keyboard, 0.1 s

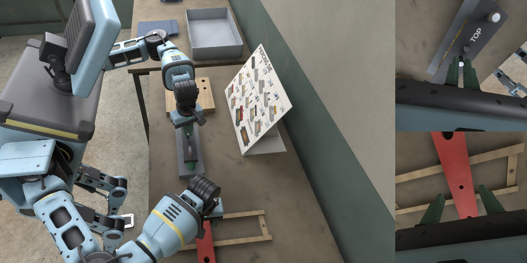R 9 862 373, 0 100 0, -99 0 -11, 66. L -46 802 707, 1 100 -1, -89 0 -45, 10. Base. Camera 1757, -1 75 67, 100 1 0

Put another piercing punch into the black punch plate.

L> f5 x10
